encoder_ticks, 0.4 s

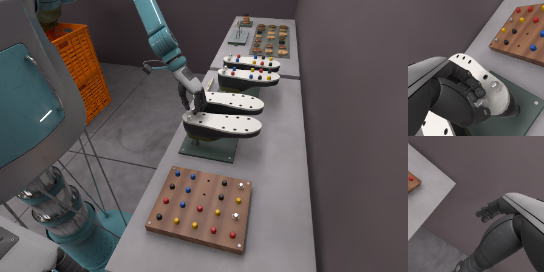R joints 29 35 -29 137 24 -107 46, 407 -196 240, 0 0 -100, 100 0 0, 96, tips 15 -12 123, 21 106 124, 4 106 125. L joints 69 87 -102 124 32 -33 56, 366 360 125, -1 0 -100, -98 20 1, 19, tips 15 -30 125, 24 -63 125, 6 -64 125. Torso joints 401. Base. Camera 627 -218 586, -26 68 -68, 94 34 -1
2384,2443,1716,3606,2324,834,2572,96,15,-12,123,21,106,124,4,106,125,2830,3041,884,3461,2408,1669,2686,19,15,-30,125,24,-63,125,6,-64,125,401,0,0,2048

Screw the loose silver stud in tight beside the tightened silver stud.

2384,2443,1716,3605,2325,834,2572,96,15,-12,123,21,106,124,4,106,125,2859,2918,844,3535,2282,1221,3266,19,15,-30,125,24,-64,125,6,-64,125,401,0,0,2048
